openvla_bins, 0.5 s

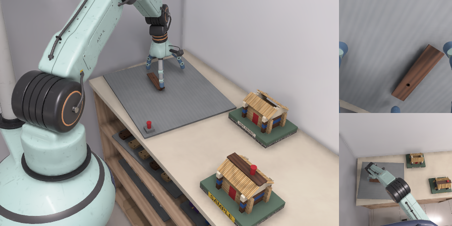R -22 -166 1439, 9 75 66, -91 33 -25, 142, tips 0 -82 147, 71 41 147, -71 41 147. Base. Camera 828, 0 -78 -63

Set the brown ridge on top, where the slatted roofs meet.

128 142 139 128 127 128 255 128 128 128 128 128 128 128 128 128 128 128 128
